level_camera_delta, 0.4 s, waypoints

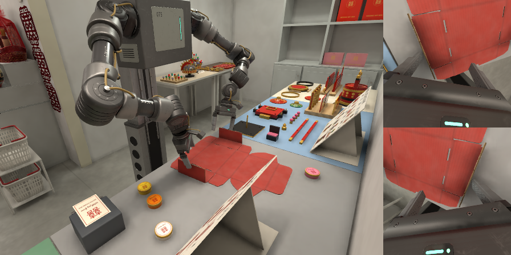R -25 492 767, 22 94 28, -14 31 -94, 110. L 147 493 1015, -18 94 -30, -84 -31 -45, 110. Base. Camera 577, -2 43 90, 100 4 0

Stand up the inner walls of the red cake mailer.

R452487458509496497500 L523486559494503507500 B500500500
